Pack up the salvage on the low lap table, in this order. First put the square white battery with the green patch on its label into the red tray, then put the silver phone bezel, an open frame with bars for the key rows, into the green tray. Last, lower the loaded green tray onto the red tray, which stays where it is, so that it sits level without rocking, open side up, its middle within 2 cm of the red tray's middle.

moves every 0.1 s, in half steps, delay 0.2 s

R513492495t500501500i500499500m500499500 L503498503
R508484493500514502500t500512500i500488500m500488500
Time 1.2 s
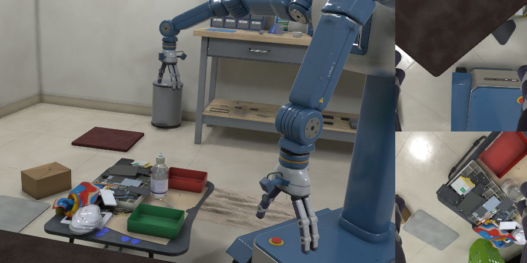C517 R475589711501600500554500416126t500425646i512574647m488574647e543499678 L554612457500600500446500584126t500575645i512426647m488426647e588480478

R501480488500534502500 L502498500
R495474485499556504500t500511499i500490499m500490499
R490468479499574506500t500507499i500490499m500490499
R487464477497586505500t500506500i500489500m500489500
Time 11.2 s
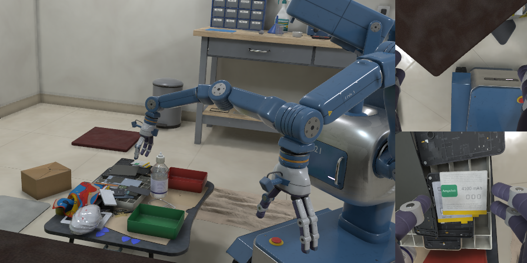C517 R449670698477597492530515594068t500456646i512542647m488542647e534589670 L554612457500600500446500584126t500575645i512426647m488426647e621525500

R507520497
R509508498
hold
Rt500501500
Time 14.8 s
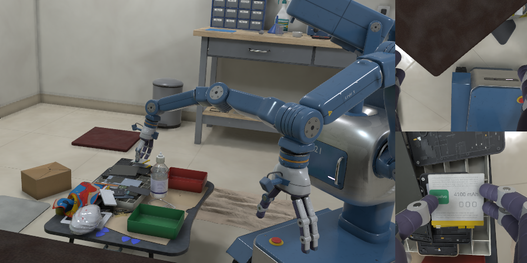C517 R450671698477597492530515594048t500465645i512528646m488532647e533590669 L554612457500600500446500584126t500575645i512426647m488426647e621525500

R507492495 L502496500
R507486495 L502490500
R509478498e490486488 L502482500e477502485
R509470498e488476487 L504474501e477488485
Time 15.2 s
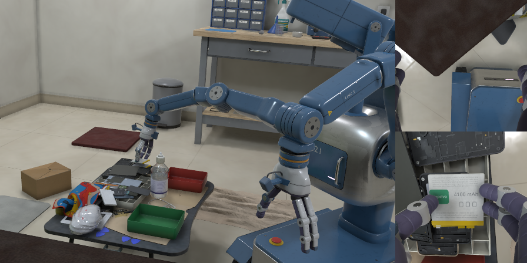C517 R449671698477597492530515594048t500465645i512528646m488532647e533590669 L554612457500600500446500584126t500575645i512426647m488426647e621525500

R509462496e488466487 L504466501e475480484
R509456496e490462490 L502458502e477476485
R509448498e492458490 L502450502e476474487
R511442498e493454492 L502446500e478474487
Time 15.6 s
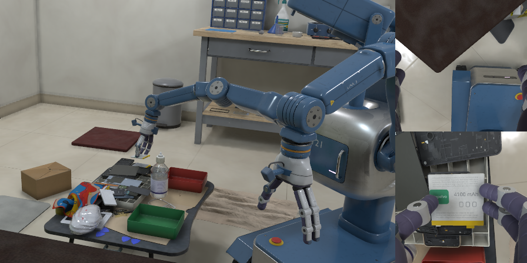C517 R449665698477597492530515594048t500465645i512528646m488532647e533585669 L554606457500600500446500584126t500575645i512426647m488426647e621520500

R511446496e493454492 L502450500e477474485
R509450496e492456490 L502452502e475474484
R509452496e488458487 L502456502e475476484
R509452496e488458487 L504456501e475476484
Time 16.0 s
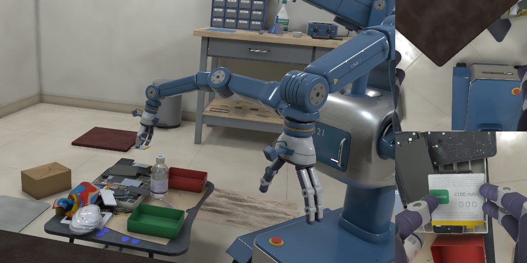C517 R450654698477597492530515594048t500465645i512528646m488532647e534575670 L554595457500600500446500584126t500575645i512426647m488426647e622511500

R511454496e488460487 L504460501e475476482
R511454496e488458487 L502458500e473476482
R511454496e488458487 L502458502e473476484
R509450496500500500500e488456487 L502454502e475474484
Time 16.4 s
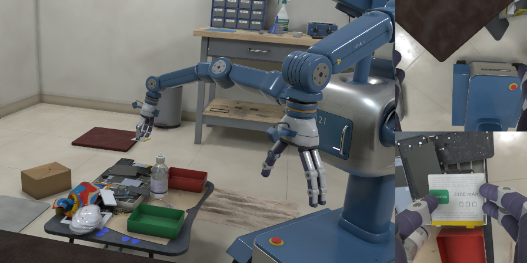C517 R450645698477597492530515594048t500465645i512528646m488532647e534566670 L554586457500600500446500584126t500575645i512426647m488426647e622501500

R511452496e487458485 L504456501e475476484
R511454498e487460485 L504458501e473478482
R509452498e488458487 L502458500e473478482
R509452496e488458487 L502458502e473478484
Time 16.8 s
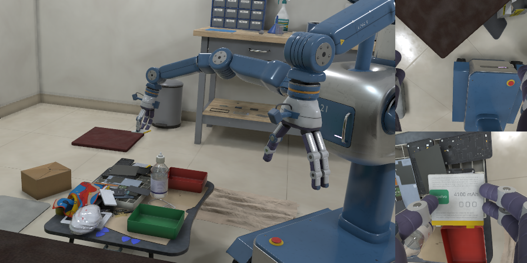C517 R450635698478597492530515594048t500465645i512528646m488532647e534556670 L554576457500600500446500584126t500575645i512426647m488426647e622492500

R511456496e488460487 L503460503e471478481
R511454496e488458487 L503458503e473478482
R511452496e488456487 L502454500e473478482
R511454496e487458485 L502458500e471478481
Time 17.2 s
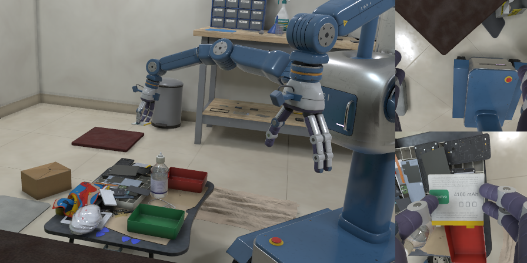C517 R450627698477597492530515594048t500465645i512528646m488532647e534548670 L554568457500600500446500584126t500575645i512426647m488426647e622483500

R511454496e487458485 L504458501e471478481
R511452496e487458485 L503458503e471478481
R511450496e487456485 L503456503e471478481
R511454496e487458485 L503458503e469480481
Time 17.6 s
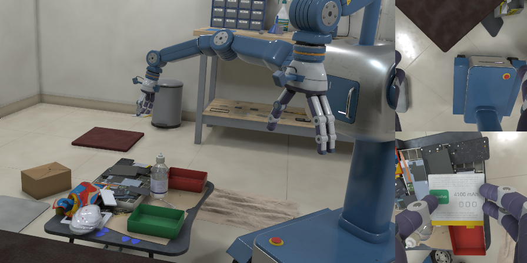C517 R449617698478597492530515594048t500465645i512528646m488532647e534539670 L554558457500600500446500584126t500575645i512426647m488426647e622474500

R511454496e487458485 L502458500e471480481
R513452497e489456485 L502456500e471480481
R513450497e487456485 L504456501e469480481
R513456497e485460482 L503462503e469480481
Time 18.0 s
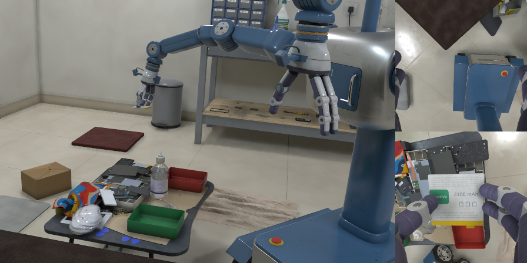C517 R449607698478597492530515594048t500465645i512528646m488532647e534527670 L554548457500600500446500584126t500575645i512426647m488426647e622462500

R511464496e482462480 L502470502e468482479
R511472496e482472480 L502478502e468492479
R511482496e483486482 L504488501e470506479
L504492501
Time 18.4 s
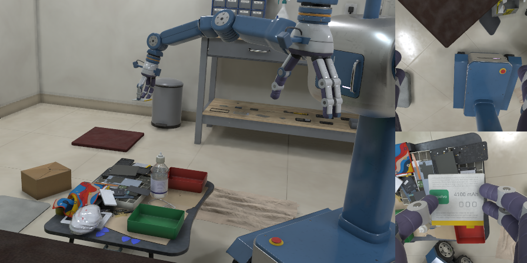C517 R449601698478597492530515594048t500465645i512528646m488532647e534519670 L554542457500600500446500584126t500575645i512426647m488426647e622454500

hold
L502496502
hold
hold
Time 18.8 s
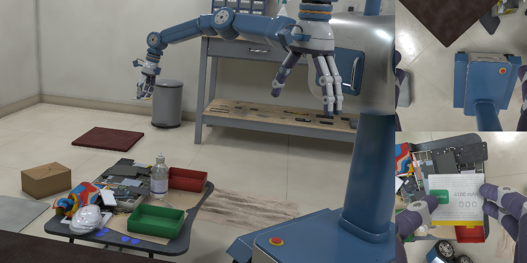C517 R449600698478597492530515594048t500465645i512528646m488532647e534519670 L554541457500600500446500584126t500575645i512426647m488426647e622454500

R522518493502492500500
R532546486504482499500
R538570484506474499500
R543584483508468500500
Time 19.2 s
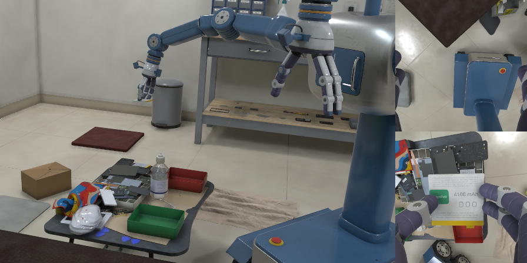C517 R451604697478597492526514596048t500465645i512528646m488532647e534519670 L554541457500600500446500584126t500575645i512426647m488426647e622454500

R547590484510466500500
R545592481510466500500
R545592481511464498500
R545592481511462498500
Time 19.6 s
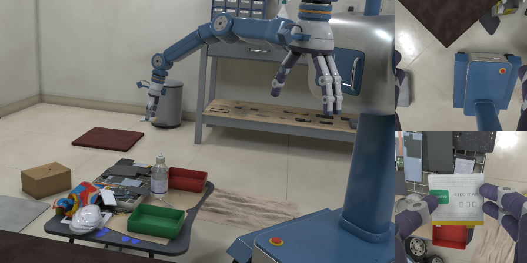C517 R458624694481598493502507600048t500465645i512528646m488532647e534523670 L554541457500600500446500584126t500575645i512426647m488426647e622454500

R550592478511458498500
R554584477509454498500
R557572476509450496500
R557560474511446496500
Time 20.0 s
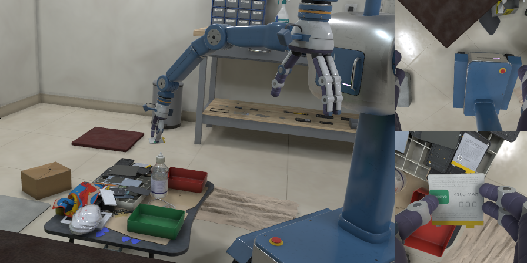C517 R468646690484599496472500596048t500465645i512528646m488532647e528531663 L554541457500600500446500584126t500575645i512426647m488426647e622454500

R559548472511444496500
R559538474509444496500
R559530474507446495500
R559524476508446493500
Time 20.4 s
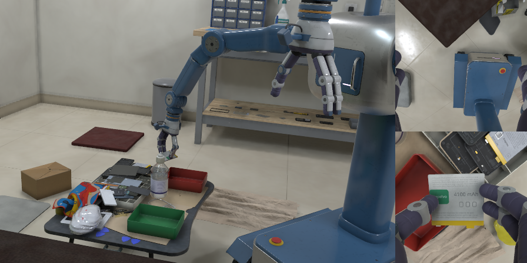C517 R481660684489599498433494574048t500465645i512528646m488532647e526535659 L554541457500600500446500584126t500575645i512426647m488426647e622454500

R557522476508446493500
R557526474506446493500
R552540477506450493500
R547556482503458495500
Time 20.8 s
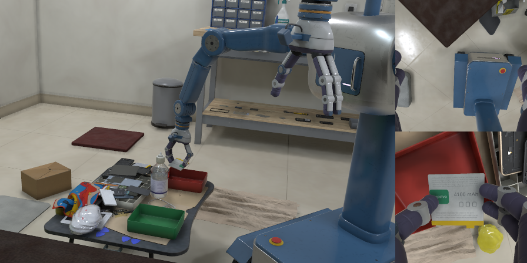C517 R492666679494600500411494546048t500465645i512528646m488532647e526535659 L554541457500600500446500584126t500575645i512426647m488426647e622454500

R528564492501476496500
R513566497500490498500
R505554497
R505536497
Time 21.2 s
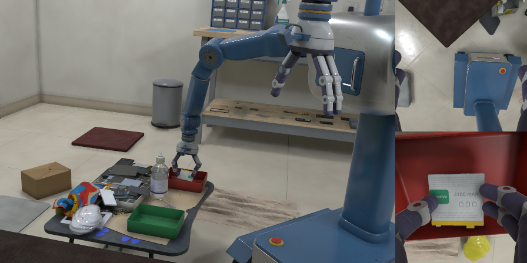C517 R500679676498600501402498522048t500465645i512528646m488532647e523544650 L554541457500600500446500584126t500575645i512426647m488426647e622454500

R504516499500500502500
Rm500487497
hold
hold
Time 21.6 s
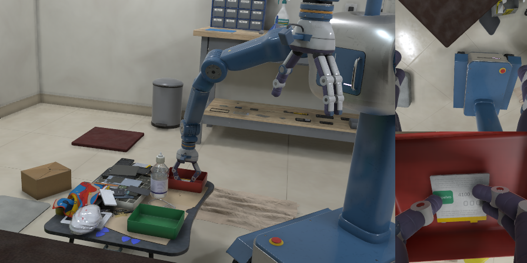C517 R500685675497600501402497521039t500470645i512520644m488533647e524555644 L555541457500600500446500584126t500575645i512426647m488426647e622454500

hold
R502504500t500504499i500506501m500492499
R502502502t500492501i500518502m500504500
R502500502t500483501i500525502m500513500
Rt500481501i500525502m500515500
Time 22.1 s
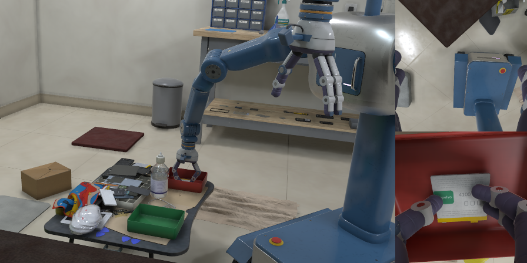C517 R500685675498600501402497521039t500470644i512520644m488533647e524555644 L554541457500600500446500584126t500575645i512426647m488426647e622454500

R504498501t500481501i500523501
R504496501t500492500i500513500m500505500
R503488503t500499500i500502500m500501500
R504470501t500502500i500497500 L504498501
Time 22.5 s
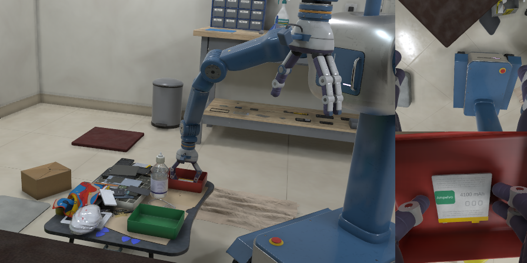C517 R500685675497600501402497521079t500451646i512548647m488546647e524554645 L554541457500600500446500584126t500575645i512426647m488426647e622454500

R504452499
R507444495500496500500
R509444488498494498500t500501500
R512446482499492496500
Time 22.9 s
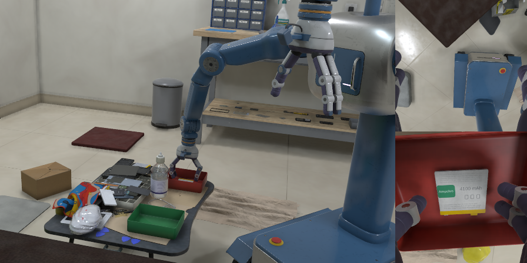C517 R500679675497600501402497521079t500451646i512548647m488547647e523547648 L554541457500600500446500584126t500575645i512426647m488426647e622454500

R523462460497482493500
R536480430494468489500
R542490413493460486500
R541492407493456486500
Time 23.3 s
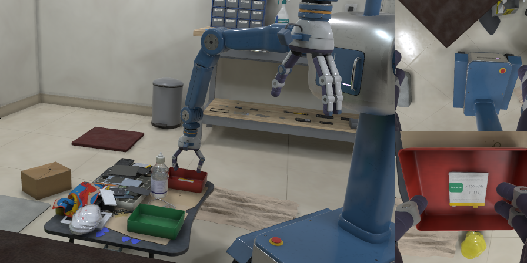C517 R503669669500600500401500513078t500452646i512547647m488547647e525533658 L554541457500600500446500584126t500575645i512426647m488426647e622454500

R525494403494452489500
R504496400493450492500
R478496407494450499500
R453496414497450505500
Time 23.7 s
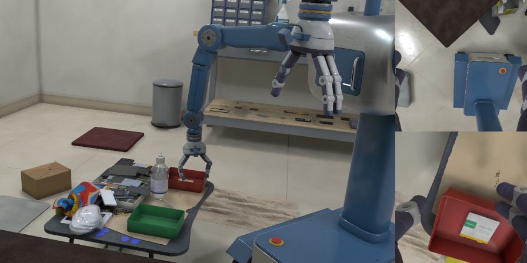C517 R510669649509600497402509481078t500452646i512547647m488547647e520530649 L554541457500600500446500584126t500575645i512426647m488426647e622454500

R436496429498454510500
R425496439499458512500
R427496451501464513500
R437496461502470511500
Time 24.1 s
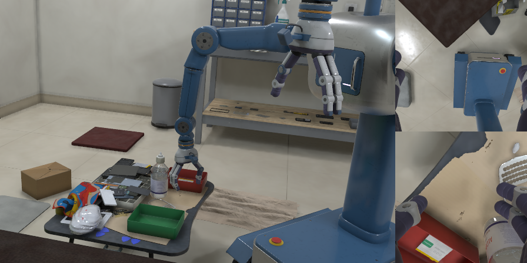C517 R500669630508600498416506447078t500452646i512547647m488547647e514531631 L554541457500600500446500584126t500575645i512426647m488426647e622454500

R451496471502476509500
R464496478500482508500
R478496489501490504500
hold
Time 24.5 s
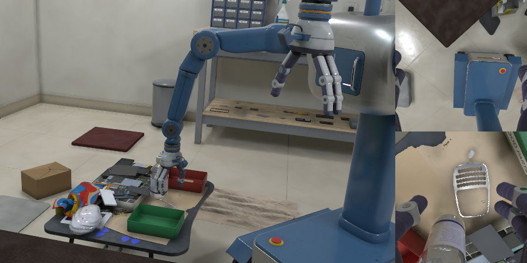C517 R485669620500600501432501427078t500452646i512547647m488547647e513534619 L554541457500600500446500584126t500575645i512426647m488426647e622454500

hold
hold
hold
hold
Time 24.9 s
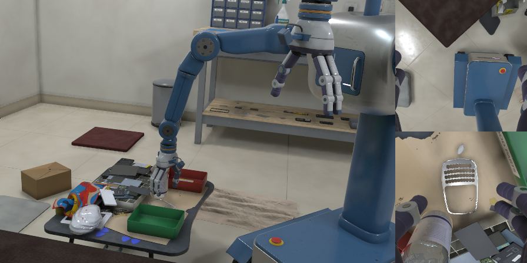C517 R483669619499600501434500425078t500452646i512547647m488547647e513534618 L554541457500600500446500584126t500575645i512426647m488426647e622454500

R503496505
hold
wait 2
R502518502
R504538501498498500500
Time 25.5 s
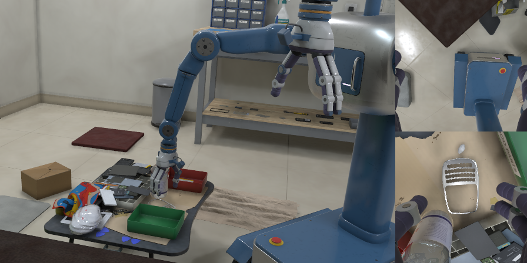C517 R483669620499600501434500425078t500452646i512547647m488547647e513534619 L554541457500600500446500584126t500575645i512426647m488426647e622454500

R506550501
R504552501
R506548501
R504538501
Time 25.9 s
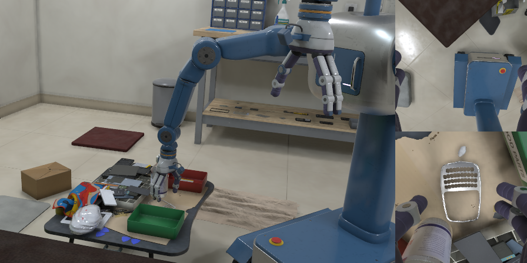C517 R483678620500600500434500425078t500452646i512547647m488547647e515545615 L554541457500600500446500584126t500575645i512426647m488426647e622454500

R504526501
R503518503
R503508503500498500500
R505504503
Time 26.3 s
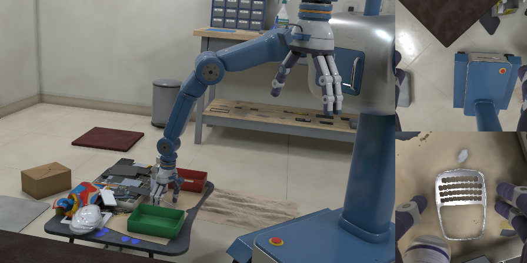C517 R483686620500600500434500425077t500452646i512547647m488547647e518553613 L554541457500600500446500584126t500575645i512426647m488426647e622454500

hold
hold
R505498503
R505492503
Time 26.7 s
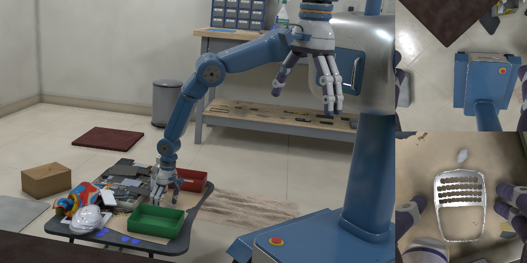C517 R483686619499600500435499424077t500452646i512546646m488546646e518553613 L554541457500600500446500584126t500575645i512426647m488426647e622454500

R506492501500500500500m500501500
hold
hold
hold
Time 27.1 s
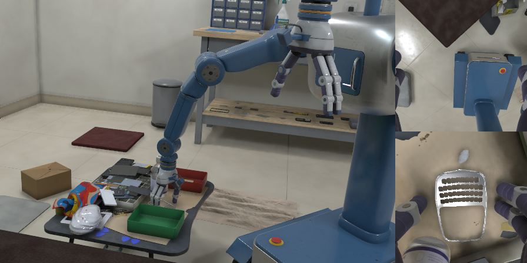C517 R483686619500600500435500424077t500452646i512547647m488547647e518552613 L554541457500600500446500584126t500575645i512426647m488426647e622454500

Rm500499500
hold
hold
R502496500
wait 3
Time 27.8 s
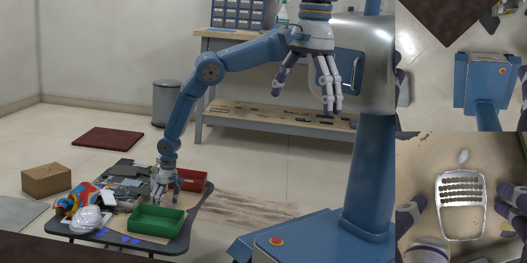C517 R483686619500600500435500424077t500452646i512547647m488547647e518552613 L554541457500600500446500584126t500575645i512426647m488426647e622454500

Rt500504500i500495500m500495500
hold
Rt500504500i500495500m500495500
Rt500504500i500495500m500495500
Rt500504500i500495500m500495500
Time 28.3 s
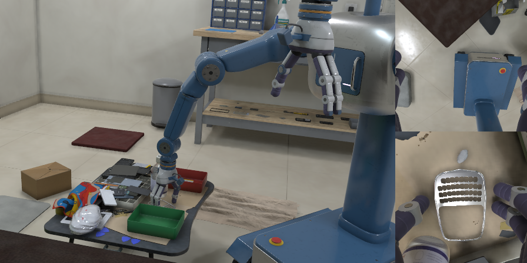C517 R483686619500600500435500424070t500455646i512543647m488543647e518552613 L554541457500600500446500584126t500575645i512426647m488426647e622454500

Rt500504500i500495500m500495500
Rt500505500i500495500m500495500
Rt500505500i500495500m500495500
Rt500505500i500495500m500495500
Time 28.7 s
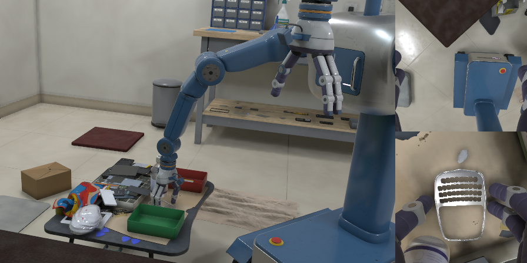C517 R483686619500600500435500424061t500460646i512538647m488537647e518552613 L554541457500600500446500584126t500575645i512426647m488426647e622454500

Rt500505500i500495500m500495500
Rt500505500i500495500m500495500
Rt500505500i500495500m500495500
Rt500505500i500495500m500495500
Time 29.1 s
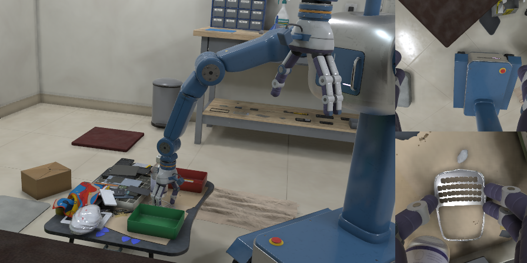C517 R483685619500600500435500424048t500466646i512532647m488532647e518552613 L554541457500600500446500584126t500575645i512426647m488426647e622454500

Rt500505500i500495500m500495500
Rt500501500i500495500m500499500
Rt500505499i500496499m500496499
Rt500511497i500493498m500492498
Rt500515496i500489497m500489497
hold
Ri500489497
hold
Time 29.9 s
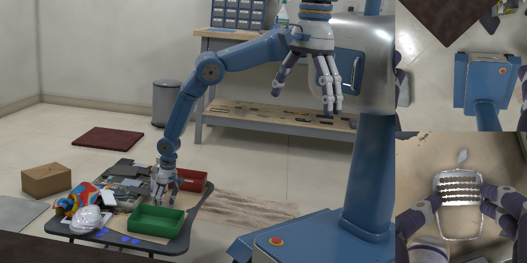C517 R483685619500600500435500424043t500469646i512529647m488529647e518552613 L554541457500600500446500584126t500575645i512426647m488426647e622454500

R503496503
R504492501
R504488499
R509480498
R514472493
R514472491
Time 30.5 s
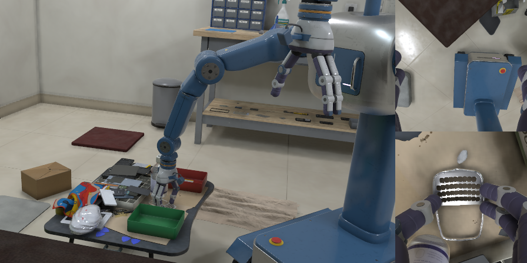C517 R483684619500600500435500424043t500469646i512529647m488529647e517551613 L554541457500600500446500584126t500575645i512426647m488426647e622454500

hold
hold
hold
hold
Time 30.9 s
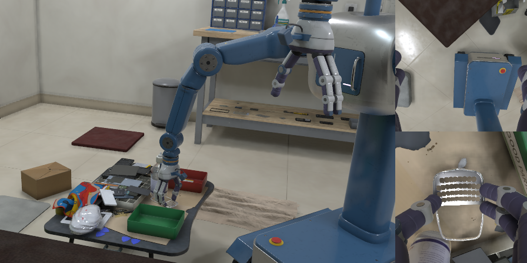C517 R485680618499600500435500424043t500469646i512529647m488529647e515545613 L554541457500600500446500584126t500575645i512426647m488426647e622454500

R502474500
R501450496500504500500
R497442477500522500500
R491448455500540500500
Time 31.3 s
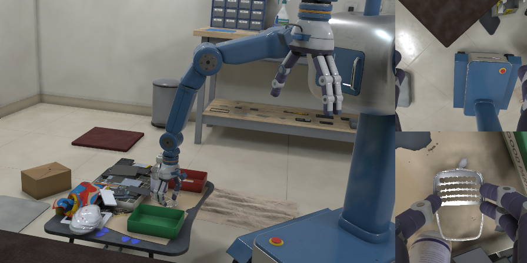C517 R485677617499600500435500424043t500469646i512529647m488529647e514539615 L554541457500600500446500584126t500575645i512426647m488426647e622454500

R487468438500552500500
R486488431500556500500
R485496427500558500500
R485498429498560500500
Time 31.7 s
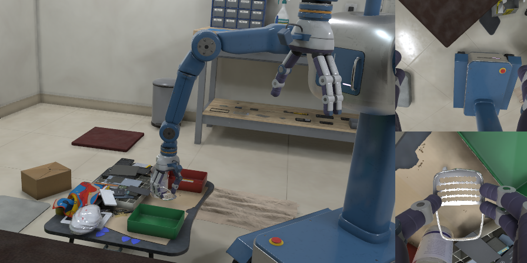C517 R483669609499600500418500443043t500469646i512529647m488529647e513533611 L554541457500600500446500584126t500575645i512426647m488426647e622454500

R486498431498558500500
R488500434500556500500
R490500443500550500500
R493498449500542500500
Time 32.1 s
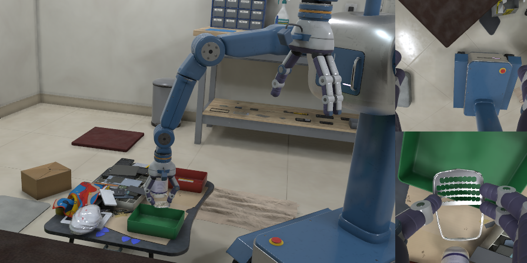C517 R479669592500600500401500483043t500469646i512529647m488529647e515536600 L554541457500600500446500584126t500575645i512426647m488426647e622454500

R495498460500534500500
R496498472498526502500
R499498485498516502500
hold
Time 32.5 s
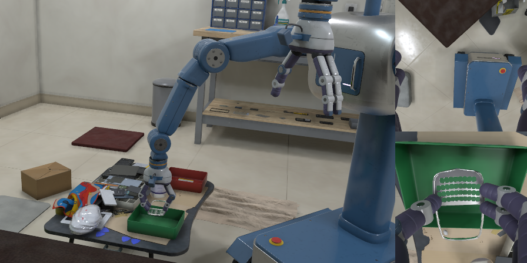C517 R477669581501600501401500515043t500469646i512529647m488529647e518539592 L554541457500600500446500584126t500575645i512426647m488426647e622454500

hold
hold
R501516506502496500500
R500538508502494500500
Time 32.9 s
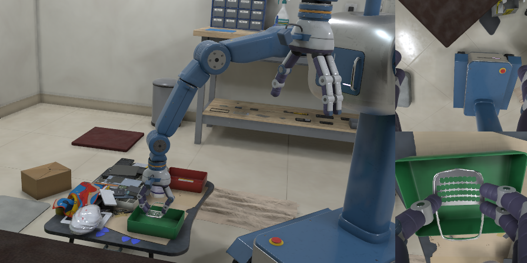C517 R477669579500600500402500522043t500469646i512529647m488529647e518540591 L554541457500600500446500584126t500575645i512426647m488426647e622454500

R503548507
R505548503
R505536503
R507522504
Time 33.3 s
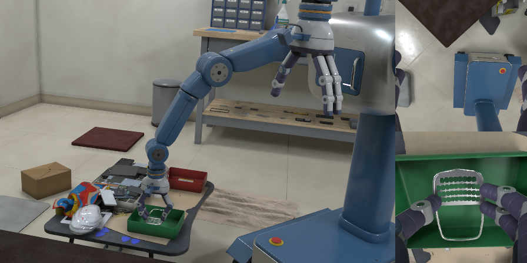C517 R476678580500600501402500520043t500469646i512529647m488529647e520549592 L554541457500600500446500584126t500575645i512426647m488426647e622454500

R507508504
hold
hold
hold
